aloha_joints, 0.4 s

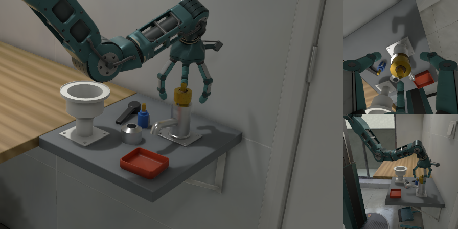R joints 5 30 83 30 -86 135, 584 7 1010, -1 0 -100, -71 -70 0, 98, tips 0 -58 152, 49 29 153, -49 29 152. Torso joints 814. Base. Camera -416 -964 1606, 64 64 -43, 73 -68 8
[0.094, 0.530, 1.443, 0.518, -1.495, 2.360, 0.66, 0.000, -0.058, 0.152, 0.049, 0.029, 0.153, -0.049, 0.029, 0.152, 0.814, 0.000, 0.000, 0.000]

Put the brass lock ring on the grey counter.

[0.010, 0.461, 1.557, 0.121, -1.330, 2.970, 0.47, 0.000, -0.048, 0.153, 0.034, 0.019, 0.153, -0.034, 0.019, 0.153, 0.814, 0.000, 0.000, 0.000]
